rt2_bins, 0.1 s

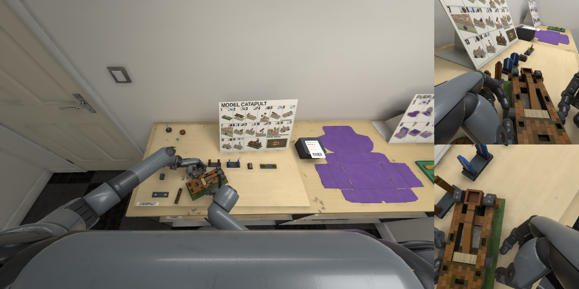R 320 33 51, 19 72 -67, 15 -69 -70, 11, tips 17 27 123, 25 65 125, 6 44 75, -13 41 66. L 420 86 39, -49 -45 -75, -70 72 3, 6, tips 17 -29 107, 25 -59 109, 6 -44 72, -13 -40 64. Base. Head 0 56. Camera 121 0 773, 56 0 -83, 0 -100 0

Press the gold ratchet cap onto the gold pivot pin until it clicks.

0 128 128 128 128 128 128 227 128 128 128 128 128 128 128 128 128 128 128 128 129 128 128 128 128 128 249 128 128 128 128 128 128 128 128 126 128 128 126 128 128 128 128 128
